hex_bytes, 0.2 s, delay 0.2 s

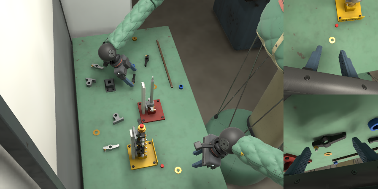R -46 1187 950, 57 82 -6, 11 0 99, 96. L 209 1040 430, -42 90 7, 15 0 99, 40. Base. Camera 1981, 0 82 58, 100 0 0

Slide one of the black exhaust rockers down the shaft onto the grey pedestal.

81F80282D84280A7AF20F800800800800800800A33800800800
